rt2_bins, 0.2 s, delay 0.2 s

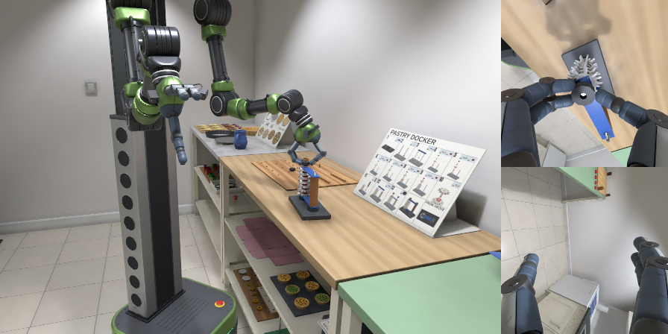R 533 -537 375, 74 -50 -45, 37 -25 89, 126, tips 0 -75 146, 12 74 147, -12 74 147. L 551 118 153, -1 -1 -100, 99 14 -1, 24, tips 0 22 129, 12 -20 131, -12 -20 131. Base. Camera 966 -1069 482, -46 85 -26, 88 48 1

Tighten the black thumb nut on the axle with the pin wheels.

0 128 128 128 128 128 128 0 128 128 128 128 128 128 128 128 128 129 128 128 128 128 211 198 128 128 128 128 128 128 128 128 128 128 128 128
